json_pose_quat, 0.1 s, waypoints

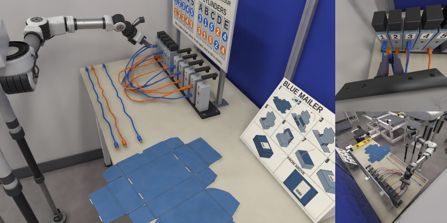R 823 433 144, 67 22 -71, 31 -95 -1, 14. Base. Camera 447 -968 847, 26 73 -63, 94 -33 0
{"arm": {"position": [0.823, 0.433, 0.144], "rotation": [0.063, -0.913, -0.143, -0.376], "gripper": 0.014}, "base": [0.000, 0.000, 0.000]}

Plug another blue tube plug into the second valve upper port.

{"arm": {"position": [0.849, 0.429, 0.119], "rotation": [0.019, -0.922, -0.034, -0.385], "gripper": 0.000}}
